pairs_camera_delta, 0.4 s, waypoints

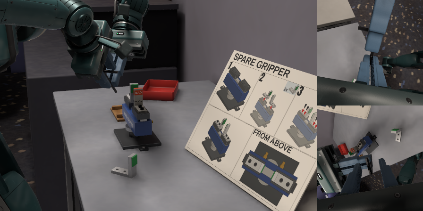R -109 -67 1046, 22 45 87, -21 89 -41, 36. L -103 -57 1087, -20 89 -41, -95 -9 28, 5. Base. Camera 541, 0 -95 -31

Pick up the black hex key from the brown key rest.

R: position x=-1 y=+3 z=+5 rotation rx=+0.5 ry=-0.1 rz=+0.6 | L: position x=+0 y=+0 z=+1 grip=-5 | base forward=+0 left=+0 turn_left=+0.0
